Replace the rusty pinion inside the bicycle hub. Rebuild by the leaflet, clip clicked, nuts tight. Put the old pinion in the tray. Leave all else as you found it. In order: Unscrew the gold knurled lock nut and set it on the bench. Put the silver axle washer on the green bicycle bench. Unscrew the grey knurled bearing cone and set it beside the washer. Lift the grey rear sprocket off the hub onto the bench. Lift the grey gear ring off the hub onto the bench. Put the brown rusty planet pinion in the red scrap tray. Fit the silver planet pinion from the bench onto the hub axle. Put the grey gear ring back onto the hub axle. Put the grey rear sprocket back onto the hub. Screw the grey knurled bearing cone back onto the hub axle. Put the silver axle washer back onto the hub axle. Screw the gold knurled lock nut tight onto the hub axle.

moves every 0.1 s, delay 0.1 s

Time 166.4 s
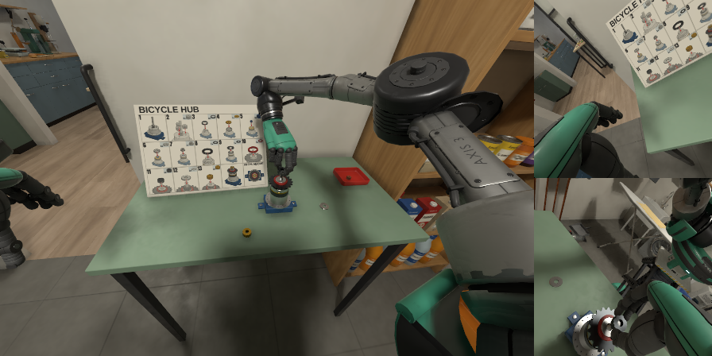C538 R515574357500600500542500409017t516530624i524562625m506563625r490543556l478541551e552515316 L411564294500600499541500409096t515512623i521394624m504394625r487393622l472396602e380559210

R500514500
R500513500500501500500m500491497e503509503
R500507500500507500500e505510502
R501503500500517500500e508506501
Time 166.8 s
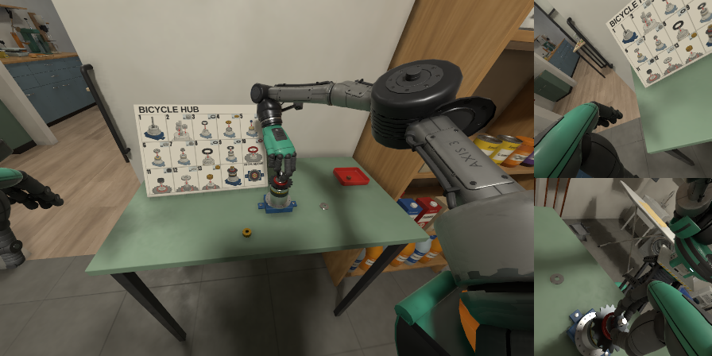C538 R515579357500600500542500409017t516530624i524562625m506563625r490543556l478541550e552517316 L411564294500600500541500409096t515512623i521394624m504394625r487393622l472396602e380559210

R501500500501534500500
R501500499501549500500
R501500499500557500500e543508495
R502500499500558501500e552511492
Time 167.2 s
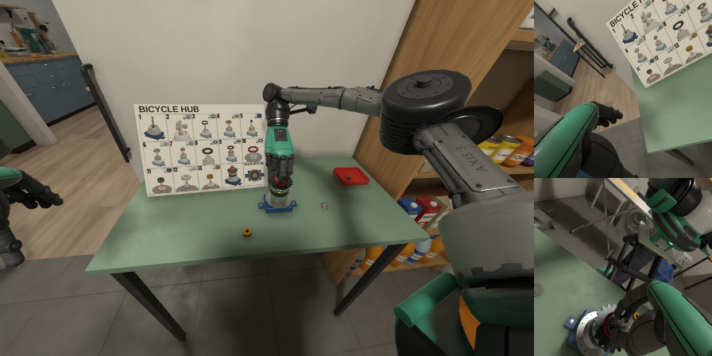C538 R516579357501600501500501400017t516530624i524562625m506563625r490543556l478541550e559520317 L411564294500600500541500409096t515512623i521394624m504394625r487393622l472396602e380559210

R502500499500558501500e558514486
R501500499500559501500
R501500499500559500500
R501500498501559500500
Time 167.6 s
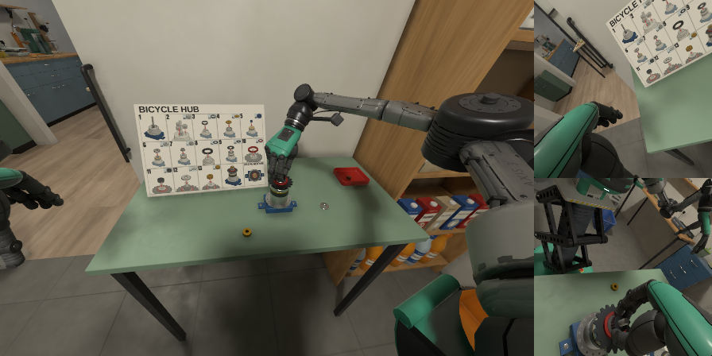C538 R516580357501600500427501431017t515530624i524562625m506563625r490543556l478541550e580524312 L411564294500600499540499409096t515512623i521394624m504394625r487393622l472396602e380559210

R501500498501558501500e546502468
R501500498501556501500
R501500498501552501500
R500500498501548501500
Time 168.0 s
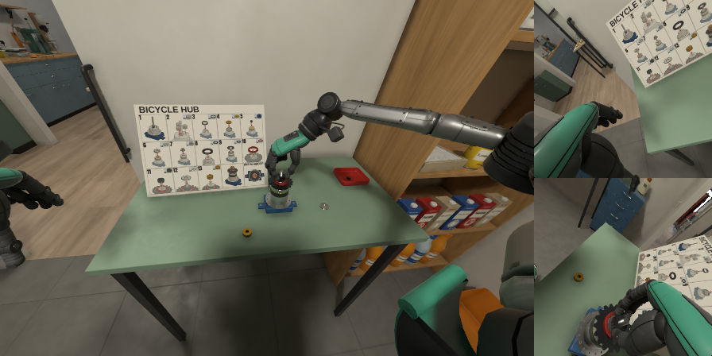C538 R516580356501600500400501505017t515531624i524562625m506564625r490543556l478541550e599525300 L411564294500600500541500409096t515512623i521394624m504394625r487393622l472396602e380559210

R500500498500546500500
R500500498500546500500e506505495
R499500498501547500500e500507502
R499500498501550499500
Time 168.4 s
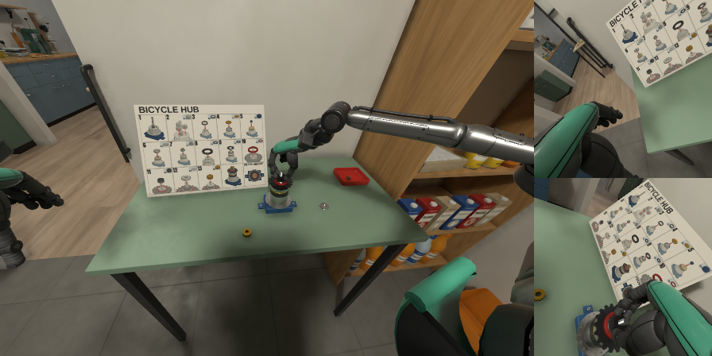C538 R515580356500600499424501565017t514531624i524562625m506564625r490543556l478541550e604527294 L411565294500600499541499409096t515512623i521394624m504394625r487393622l472396602e380559210

R499500498501553499500
R499500499500556499500t504518494i498488496m499489495
R499500499500558499500e459479528
R498500499500559499500
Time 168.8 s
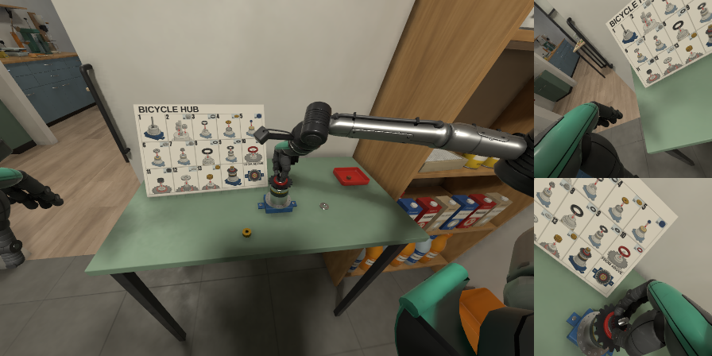C538 R515580356499600499498501600017t515531624i524562625m506564625r490543556l478541550e594523303 L411564294500600499541500409096t515512623i521394624m504394625r487393622l472396602e380559210

R498500499501559499500e447478526
R499500499500559498500
R499499499500559498500e448491519
R499500499499558498500e449492514
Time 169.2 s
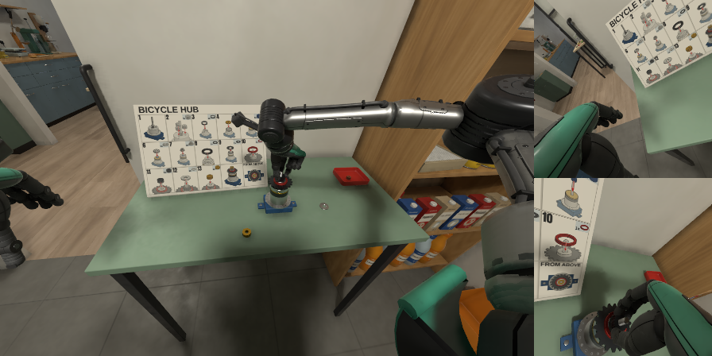C538 R514580357499600500564501577017t516531624i524562625m505563625r490543556l478541550e579517310 L411564294500600500541500409096t515512623i521394624m504394625r487393622l472396602e379559210

R500500499499558499500e454491509
R500499499499559499500e457493506
R500499499500558499500e462493503
R500499499500542499500
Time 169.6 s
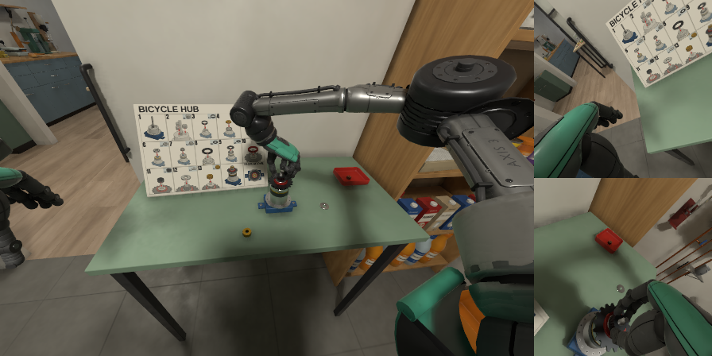C538 R515580357499600500600501504017t517531624i525562625m505563624r490543556l478541550e561514315 L411564294500600500541500409096t515512623i521394624m504394625r487393622l472396602e380559210

R500499499500520500500t500519494m501491497
hold
R500499499
Rt500517494i497489496m499492497
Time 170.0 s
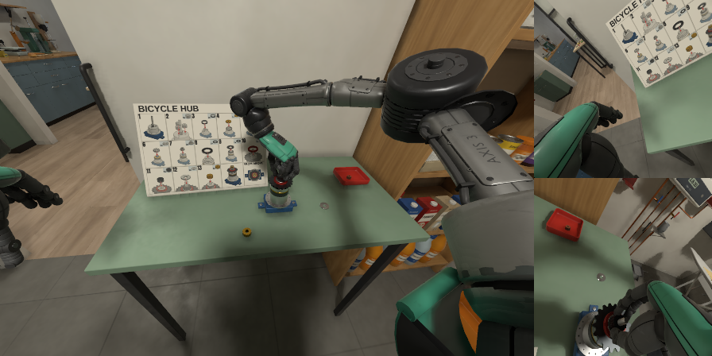C538 R515579357500600500594500467017t517531624i525562625m506563625r490543556l478541550e555514315 L411564294500600500541500409096t515512623i521394624m504394625r487393622l472396602e379558210

R500500499500498500500t500508498i499495499m500496499
R500500499500497500500t500499500i501500500m500501500
R500499498500492500500i500501500
R500500499500485500500t500499500i500502500m500502500
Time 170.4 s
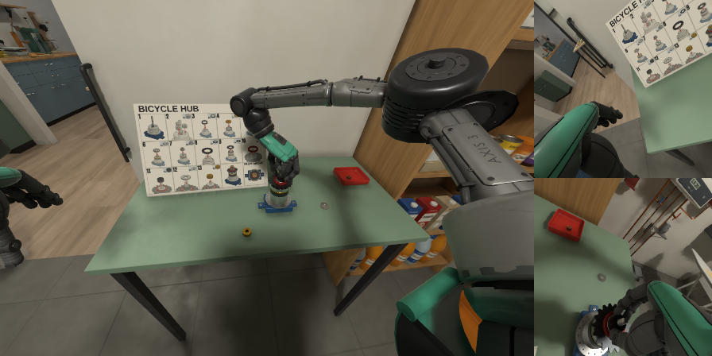C538 R515579357500600500595500469020t517529625i525563626m506564625r490543556l478541550e555514315 L411564294500600500541500409096t515512623i521394624m504394625r487393622l472396602e380559210

R500500499500470500500t500498500i500502500m500502500e511491496
R500500500500455500500t500497500i500503500m500503500
R500499499500444500500e529486490
R501500499500441499500r500500501l500500501
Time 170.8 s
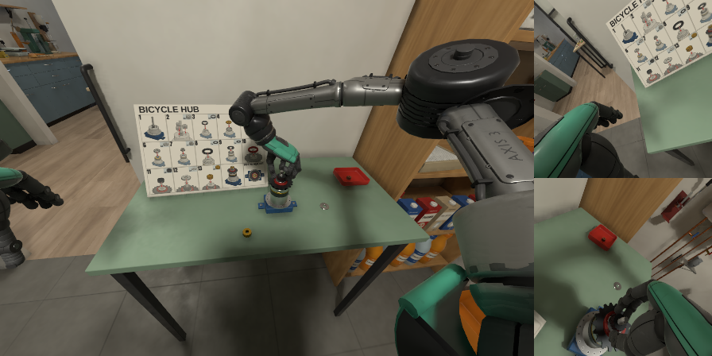C538 R515580357500600500599500517025t517527625i525567626m506567625r490543556l478541550e560511314 L411564294500600499541499409096t515512623i521394624m504394625r487393622l472396602e380559210

R500499499500441500500t499499500i499501500r500500503l500499501
R500500500500442500500i499500500r500499503l500499504e552512487
R500500500500441500500r500498506l501497505e557526485
R501500500500441500500t499500500r500498505l501499506
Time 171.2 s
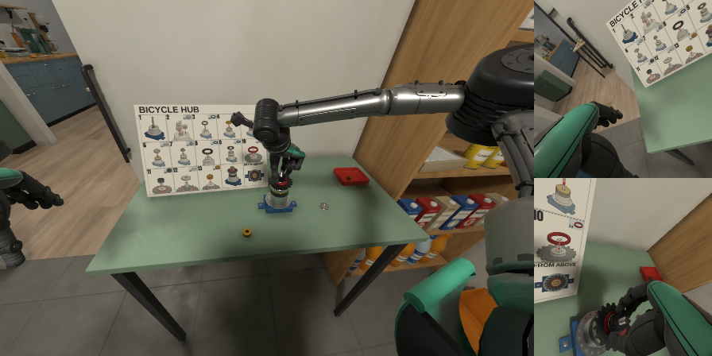C538 R515580356500600499554500584027t516525625i524568626m506568625r490542559l478540553e577511309 L411565294500600500541500409096t515512623i521394624m504394625r487393622l472396602e380559210

R501500500500441501500r500499505
R501499500500442501500r500500502l500500502
R501500500500444501500r500500502l500500501e535523476
R501500500500448501500l500500501
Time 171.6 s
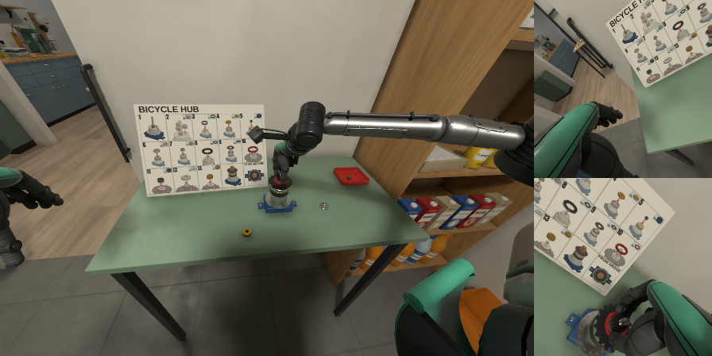C538 R515580356501600500474501597027t515525625i524568626m506568625r490540564l478539558e597522300 L411564294500600500540500409096t515512623i521394624m504394625r487393622l472396602e379559210

R501500501500450501500
R502500501499452501500
R501500502499453501500
R501500502499453501500
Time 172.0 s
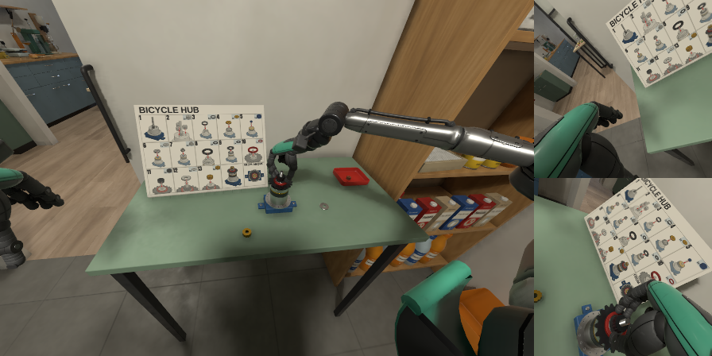C538 R515580356502600501414501550027t515525625i524567626m506568625r490540566l478539559e603528296 L411565294500600500541500409096t515512623i521394624m504394625r487393622l472396602e380559210

R500500501499451501500e484506516 Le500500501
R500500500498449501500
R500500500498445501500
R500499501499442501500
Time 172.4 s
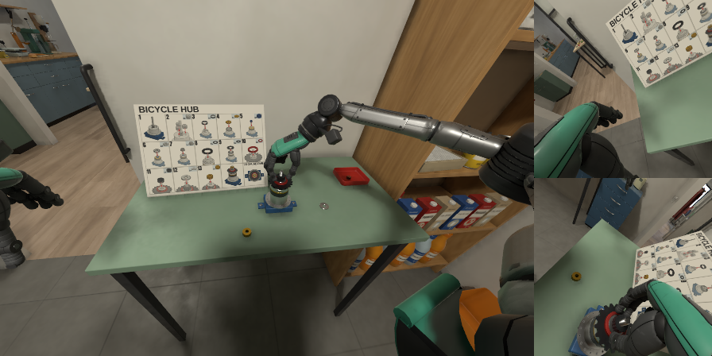C538 R515580356501600501400501491027t515525625i524567626m506568625r490540566l478539559e598529301 L411564294500600500541500409096t515512623i521394624m504394625r487393622l472396602e379559210

R499500500499441500500e451497530
R499500500499441500500
R499499500499441499500e443495524
R499500500499440499500
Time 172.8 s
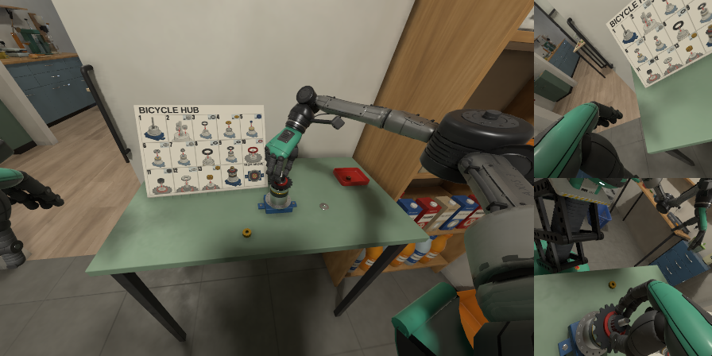C538 R515581357499600501439501421027t515525625i524567626m506568625r490540566l478539559e581529312 L411565294500600500541500409096t515512623i521394624m504394625r487393622l472396602e380559210

R499499500499440499500e448496513
R499500499499441499500e454487507
R500499499500441498500e461475501
R500498499500451498500e471475498
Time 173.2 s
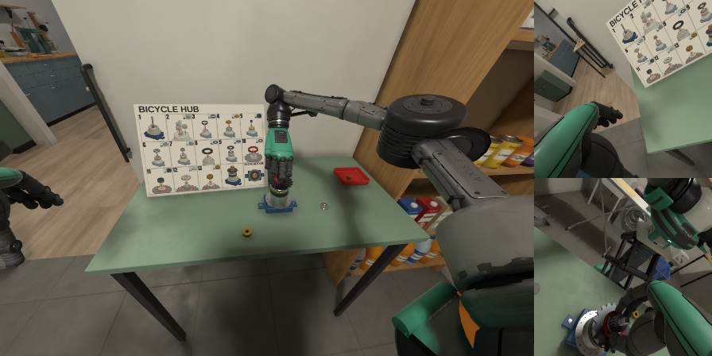C538 R515581357499600500518501402027t515525625i524567626m506567625r490540566l478539559e561527318 L411564294500600499541500409096t515512623i521394624m504394625r487393622l472396602e380559210

R501499499499473498500
hold
hold
hold
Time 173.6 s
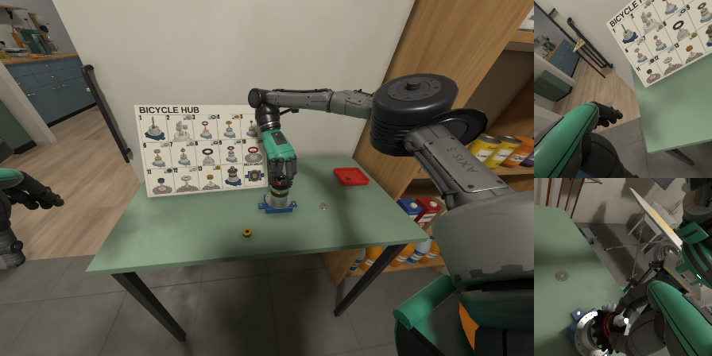C538 R515581357500600499550500413027t515525625i524568626m506567625r490540566l478539559e554521317 L411565294500600500541500409096t515512623i521394624m504394625r487393622l472396602e380559210

hold
R499498500t500503500i500497500m500498500
R499498500501501500500t500506500i500494500m500496500
Ri500494500m500496500
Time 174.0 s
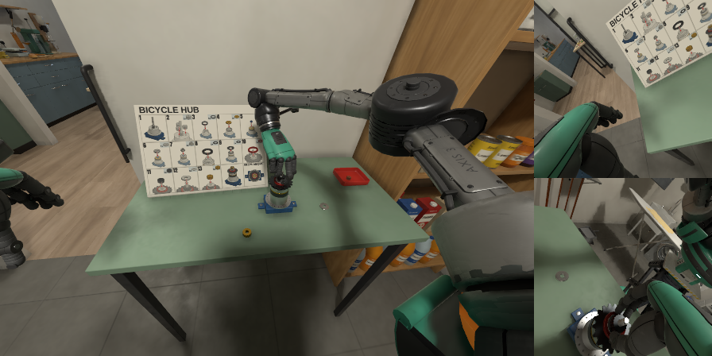C538 R515580357500600500550499413024t515527625i524566626m506566625r490540566l478539559e554521317 L411565294500600500541500409096t515512623i521394624m504394625r487393622l472396602e380559210

R501499500500501500500t499501500m500496501
R501499500500502500500i499499499m500495500
R500500500500505500500t500508498i499495499m500499499
R500500500500510500500t502517495i499492498m500496497r500500498l501500498
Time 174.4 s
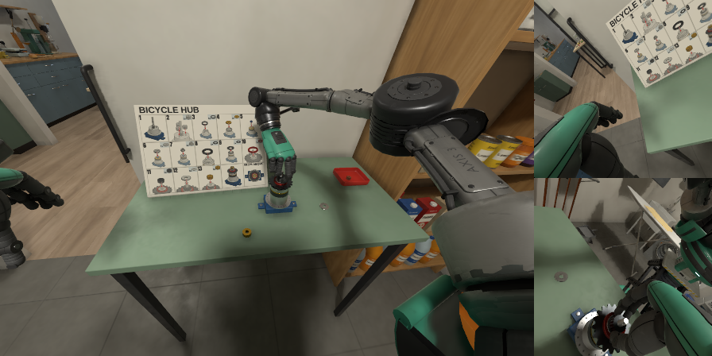C538 R515580357500600500548500412021t515527625i524563626m506563626r490540566l478539559e554521317 L411565294500600500541500409096t515512623i521394624m504394625r487393622l472396602e380559210

R500500500500517500500t502519495i499491498m500494497r500500497
R501500500500533500500r500500497l501501497e513502499
R501499499501549500500t504517495i498491497r500500497
R501499499500557500500t504518495i498490497r500500497l501500498
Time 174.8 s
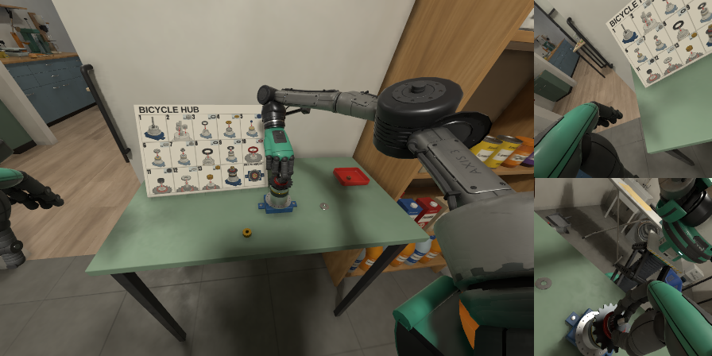C538 R515580357501600500515500401018t513530625i524563626m507563625r490540563l479540556e556522317 L411565294500600499541499409096t515512623i521394624m504394625r487393622l472396602e380559210

R501500499500559501500t505520494m499493497r500500497l500500498
R501500499500559501500t505522492i498489496m499492496r500500497l500500498
R501499499500560501500t505523492i498488496m499491496l500500498
R500499499500560501500r500501498l500501498
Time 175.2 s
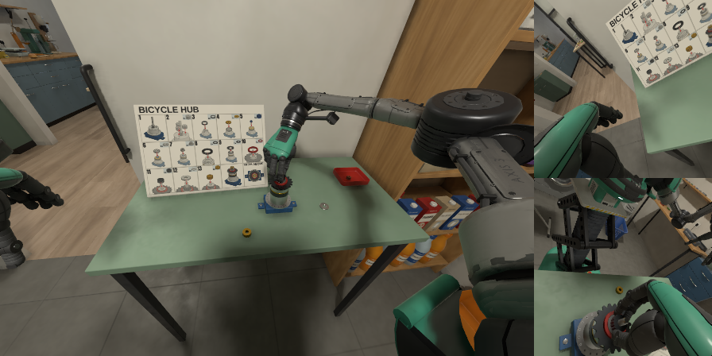C538 R515580357501600500438501422017t514530624i524562626m506562624r490540559l479540554e573523314 L411565294500600500540500409096t515512623i521394624m504394625r487393622l472396602e379559210

R500499498501559501500r500501498l500501498
R500499498501559501500
R500499498501558501500
R500499498501554501500t507522493r500501499l500501499
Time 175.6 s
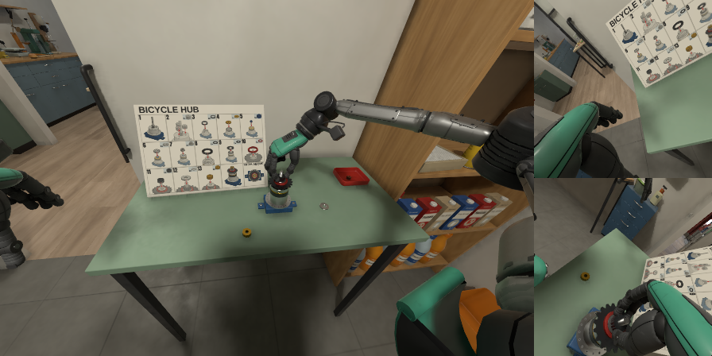C538 R515580357501600500400501494017t513530624i525562626m505562624r490541557l478541552e594525303 L411565294500600499541499409096t515512623i521394624m504394625r487393622l472396602e379559210

R499499498501549501500e520499480
R499499498501546500500e513503488
R499499498501546500500i497488496r499502499
R499500499501546500500e502508501
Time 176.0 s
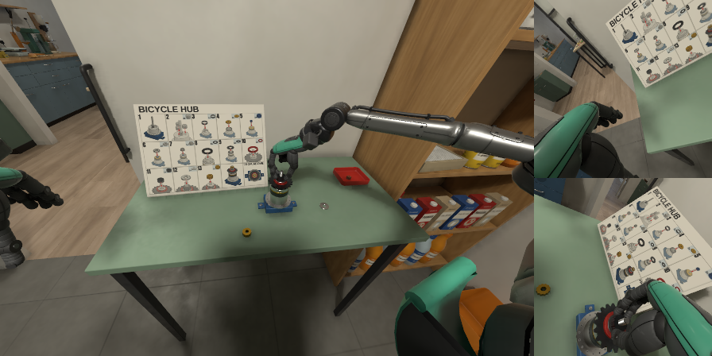C538 R515580356500600499419501558016t515531624i525562626m505562625r490542556l478542551e603526295 L411564294500600499541499409096t515512623i521394624m504394625r487393622l472396602e379559210

R499499499501548500500
R498499499501551500500e484498516
R498499499501555499500
R498500499501557499500
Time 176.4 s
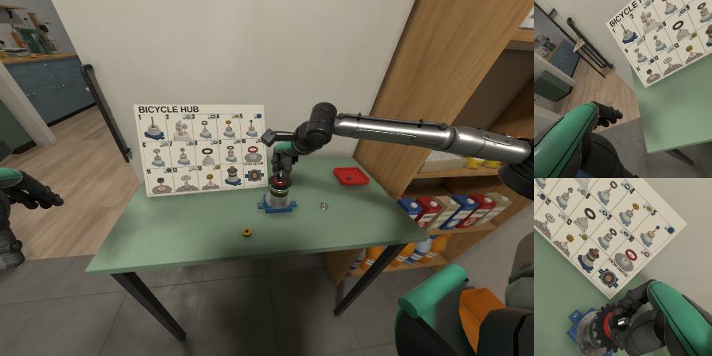C538 R515580356500600499474500597017t515531624i524562626m505562625r490543556l478542551e601527297 L411564294500600499541500409096t515512623i521394624m504394625r487393622l472396602e379558210

R498499499501559499500e455481529
R499499499500559499500e448479527
R499499499500559499500
R499499499500559499500e448491520
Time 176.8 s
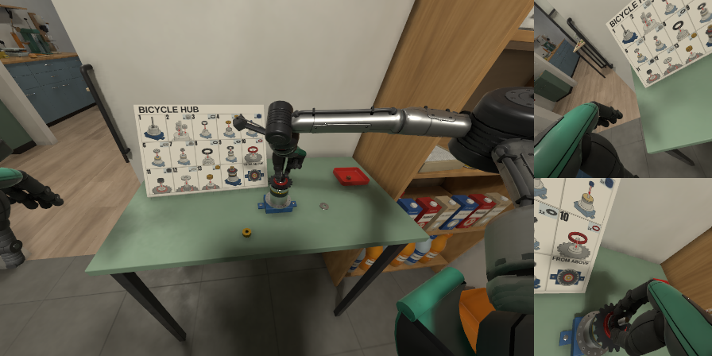C538 R515580356499600500553501585017t516531625i524563626m505562625r490543556l478542551e585521308 L411564294500600500541500409096t515512623i521394624m504394625r487393622l472396602e379559210

R499500499500559499500e450488514
R499500499500559499500t503521492i497486495e450484509
R500499499500560499500e454485505
R500499500499559499500e461492503
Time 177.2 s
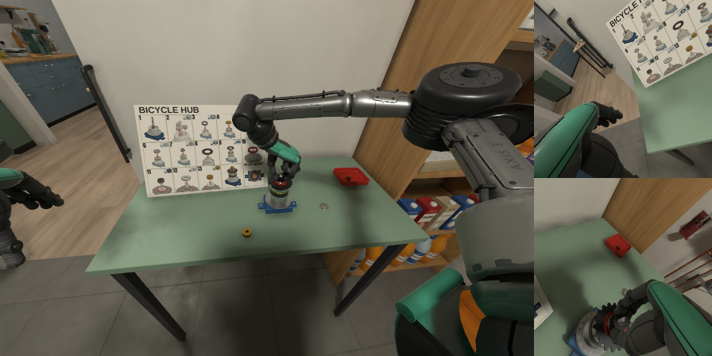C538 R515581357499600501598500517017t516531624i524563626m505562625r490543556l478542551e566516314 L411565294500600499541500409096t515512623i521394624m504394625r487393622l472396602e380559210

R500499500499544499500e475497501
R500499499500522500500
hold
hold
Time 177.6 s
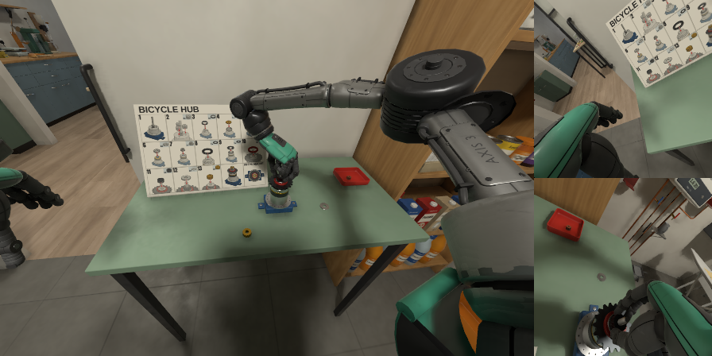C538 R515580356500600501594500467017t516531624i524563626m505562624r490543556l478542551e555514315 L411564294500600499541500409096t515512623i521394624m504394625r487393622l472396602e380559210

Rt502521493i498487496m500493497
R500499499500498500500t501510497i499494498m500497498
R500499499500496500500t500499500i499500500m500501500
R500499499500490500500i499501500
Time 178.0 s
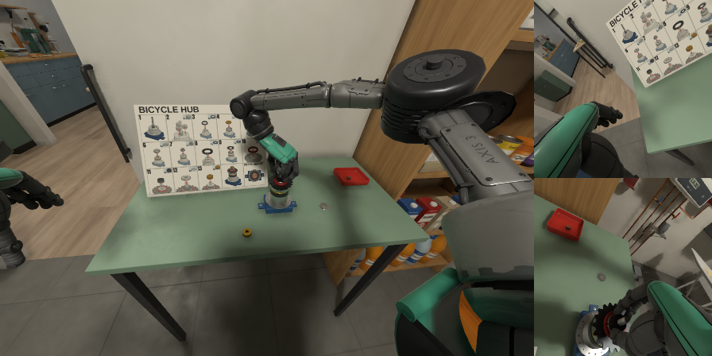C538 R515580357500600501595500468018t516530624i525563626m505562624r490543556l478542551e555514315 L411565294500600499541499409096t515512623i521394624m504394625r487393622l472396602e380559210

R500499499500482500500t500499500i500501500m500501500
R500499499500466500500t500499500i500502500m500502500e514490495
R500499500500451500500t500497500i500503500m500503500
R500499500500443500500m500504500e531488490
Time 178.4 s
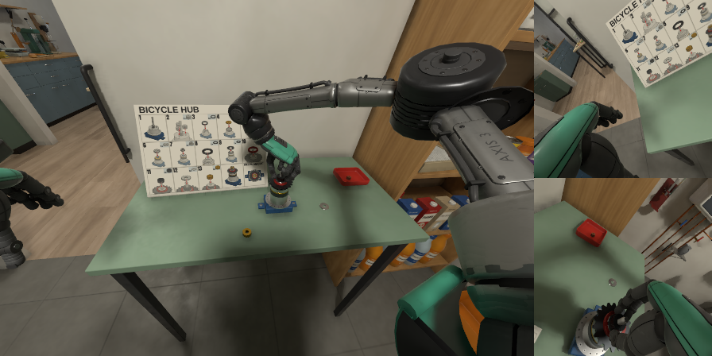C538 R515580357500600500599500513024t517527624i524567626m505565625r490543556l478542551e561511313 L411565294500600499541499409096t515512623i521394624m504394625r487393622l472396602e380559210

R500500499500441500500t499498500i500503499m500502500r500499501l500499501
R500500499500441500500i500501500r500499502
R500500499500441500500t499500500m501500501r500498506l501498505e554518487
R500499500500441500500i500499500r500499504l501499504
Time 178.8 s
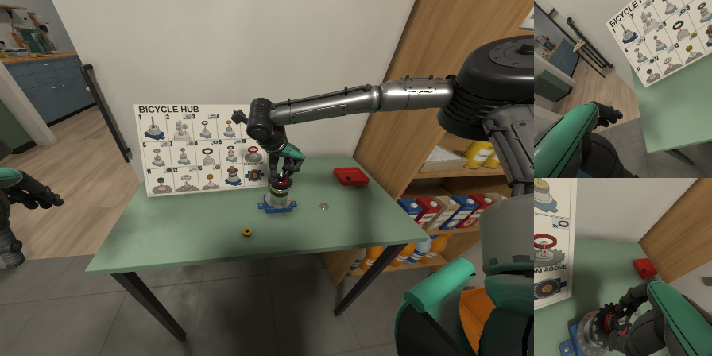C538 R515580356500600500565500576028t516526624i524569626m505567625r490542557l478541552e573509310 L411564294500600500540500409096t515512623i521394624m504394625r487393622l472396602e380559210

R501499500500441500500r501497504l501498504
R501500500500441500500r500498503l501499503
R501500500500442501500r500499503
R501500501500445501500
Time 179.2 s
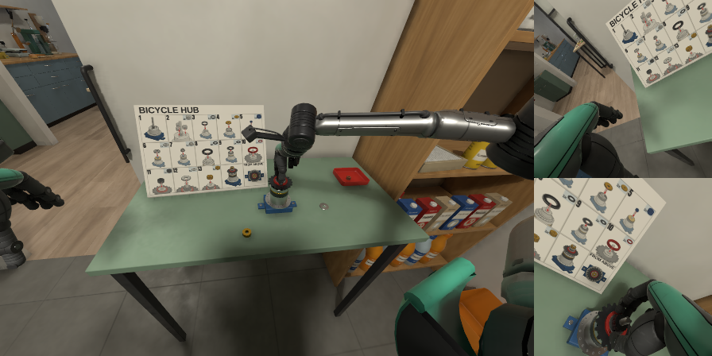C538 R514581356501600500488501599027t516526625i524568626m506568626r490539563l479539557e594519302 L411565294500600500541500409096t515512623i521394624m504394625r487393622l472396602e379559210

R502500501500449501500r500501501l500500501
R502500501500451501500r500501501
R501500501499452501500r500501502l500500501
R501499501499453501500
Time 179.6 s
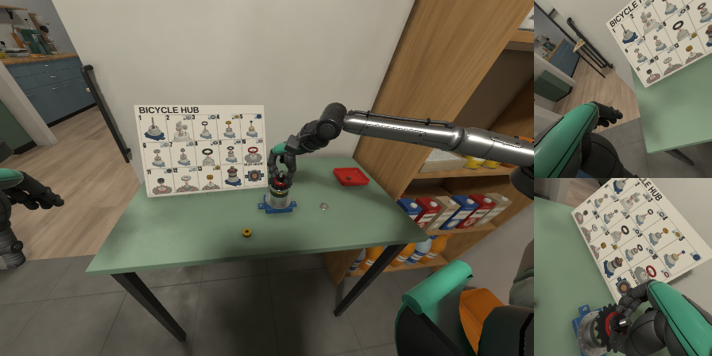C538 R515581356501600501425500566027t516526625i524568626m506567626r490540565l479539558e604527295 L411565294500600500541500409096t515512623i521394624m504394625r487393622l472396602e379559210

R500499501499452501500r500500501e489506512 Le500500501
R501500501498450501500l500500501
R500500501498446501500
R500499501499443501500
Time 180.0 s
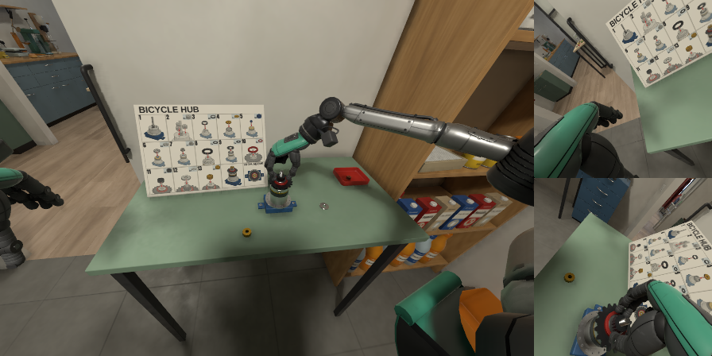C538 R516580357501600501400501494027t516526625i524568626m506567626r490540566l478539560e597529302 L411564294500600500541500409096t515512623i521394624m504394625r487393622l472396602e379558210

R499499500499441501500e454498532
R499500500498440500500
R499499500499440499500e444498527
R499500500499441499500e444496521
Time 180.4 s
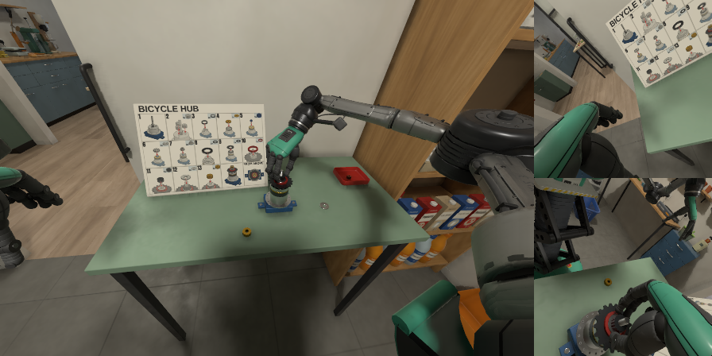C538 R516580357500600501430501429027t516526625i524568626m506567626r490540566l478539560e584529311 L411564294500600500541500409096t515512623i521394624m504394625r487393622l472396602e379558210

R499499499499441499500
R499500499499441499500e451496511
R499499499499441499500e457485505
R499499500500442498500e463472499
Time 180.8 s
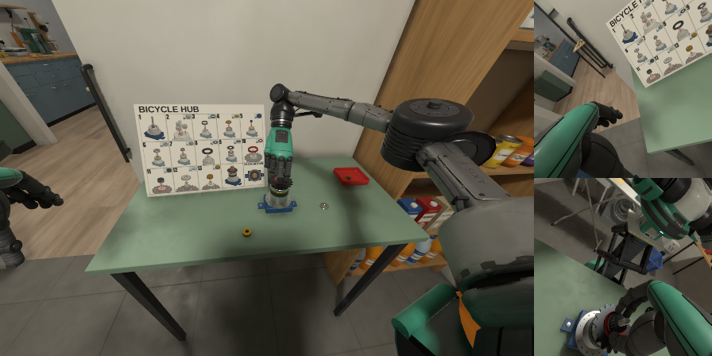C538 R515581357498600501516501401027t516526625i524568626m506567626r490540566l478539560e560526318 L411564294500600499541500409096t515512623i521394624m504394625r487393622l472396602e380558210

R500499499500459498500m500501500
hold
R501499500499496499500
hold
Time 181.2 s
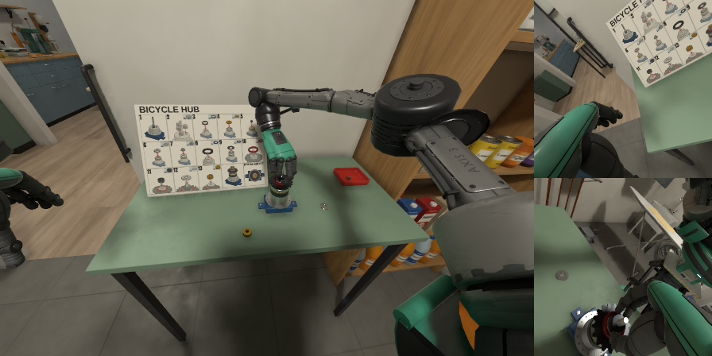C538 R515580357500600500550500413027t516526625i524568626m506568626r490540566l478539560e555521317 L411564294500600500541500409096t515512623i521394624m504394625r487393622l472396602e380558210

hold
R500499500500501500500t499502500i500497500m500498500
Rt499505500i500494500m500494500
R501499500500502500500t500505500i500494500
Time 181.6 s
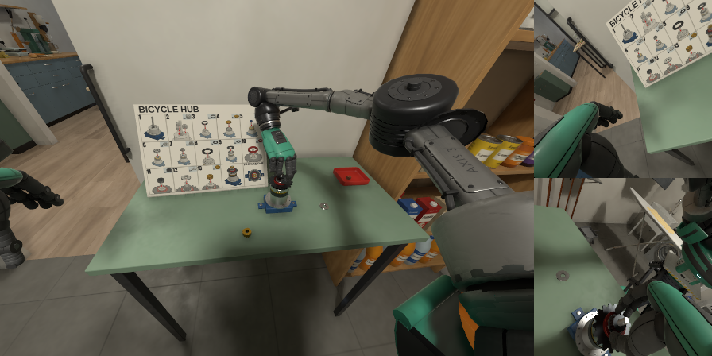C538 R515580357500600500550500413025t515527625i524566626m506567626r490540566l478539560e554521317 L411564294500600499541500409096t515512623i521394624m504394625r487393622l472396602e380558210

Rt500505500i500494500m500494500e499496499
R500500500500503500500t500502499i499498499m500499499
R500500500501504500500t501510497i499495498m500496498r500500499l501501499
R500500500500509500500t502518494i498492497m500492496r500500497l501500497
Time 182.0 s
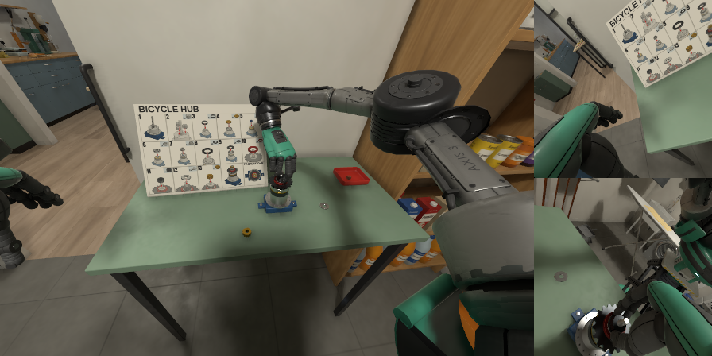C538 R515580357500600500547500412020t514528625i524563626m506563626r490540566l478539560e554520317 L411564294500600500541500409096t515512623i521394624m504394625r487393622l472396602e380558210

R500499500500517500500t503522492i498489496m499489495l501500497
R500500500500534500500t503521493r500500497l501500497
R500499499500549500500i498489496r500500497l501500497e526503497
R500499499500557500500r500500497
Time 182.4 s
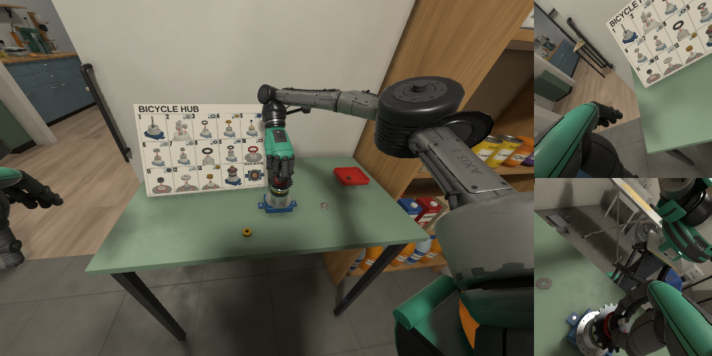C538 R515580357501600500514500401017t514531624i524562625m506562625r490540562l479539556e556521317 L411564294500600500541500409096t515512623i521394624m504394625r487393622l472396602e380558210

R501499499500559500500m500490496r500500497l500500498
R500499499500559501500e556509486
R500499499501559501500r500501497l500501498
R501499499501559501500
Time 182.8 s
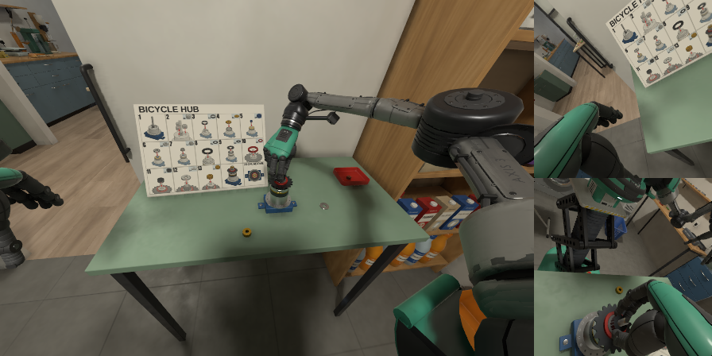C538 R515580357501600500437500422017t514530624i524562625m506562625r490540559l479539553e573523314 L411564294500600499541499409096t515512623i521394624m504394625r487393622l472396602e380558210

R500499499501559500500
R500499499501559501500i498489497r499501499l500501499e546502469
R500499499501558501500
R500499499501554501500
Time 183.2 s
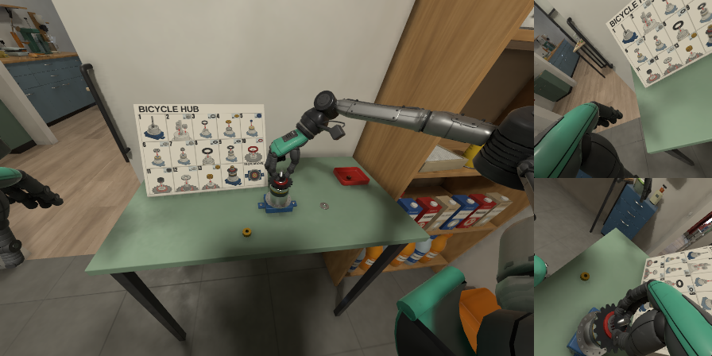C538 R515580357501600500400501494017t514530624i524562625m506562625r490541557l479541552e594525303 L411564294500600500541500409096t515512623i521394624m504394625r487393622l472396602e379558210

R500500499501549500500t504521493r500501499l500501499
R500500499501546500500
R499500499501545500500e508507494
R499500499501545500500
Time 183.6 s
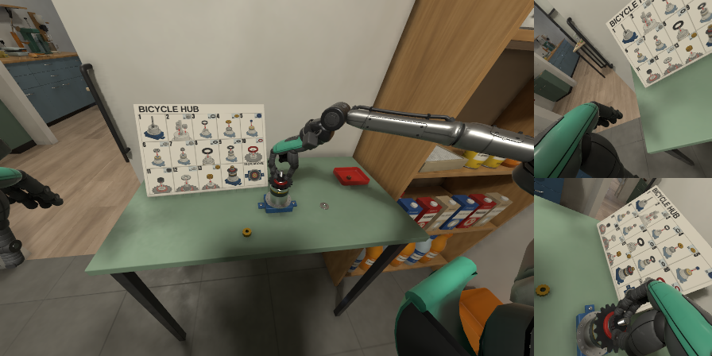C538 R515580356500600499419501559017t514530624i524562626m506562625r490542556l478542551e603526295 L411564294500600499541499409096t515512623i521394624m504394625r487393622l472396602e380558210

R500500499501549499500e494505509
R499499499501553499500
R499500499501557499500
R499500499501558499500
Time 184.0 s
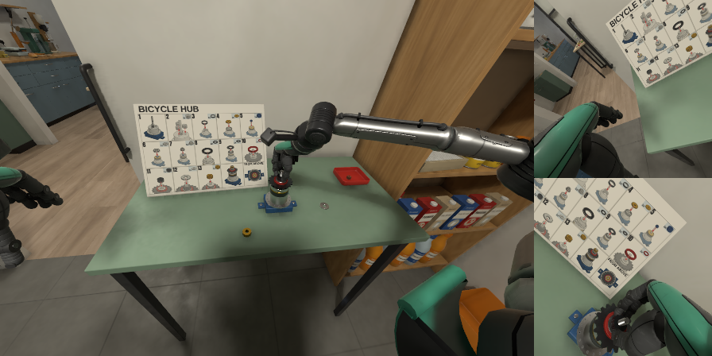C538 R515580356499600499476501597017t514531624i524562626m506562625r490542556l478542551e601527298 L411564294500600499541500409096t515512623i521394624m504394625r487393622l472396602e379558210

R499500499501559498500e453482530
R499499499500559498500e447477527
R499499499500559498500
R499500499500559498500e448489519
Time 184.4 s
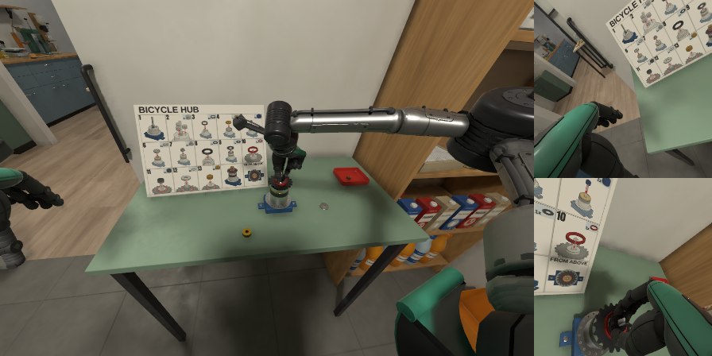C538 R515581357499600500564501577017t515531624i524562626m506562625r490542556l478542551e580520311 L411565294500600500541500409096t515512623i521394624m504394625r487393622l472396602e380559210

R500500499500559499500e449489514
R500500499500559499500e451484508
R500499499499559499500e455487505
R500500499499558499500e462493503
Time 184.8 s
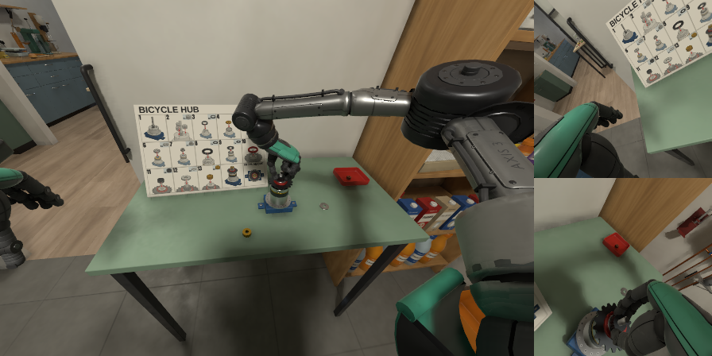C538 R515580357500600501599500515017t515531624i524562626m506562625r490542556l478542551e565515314 L411564294500600499541500409096t515512623i521394624m504394625r487393622l472396602e380558210

R500499499500542499500
R500499499500520500500
hold
hold
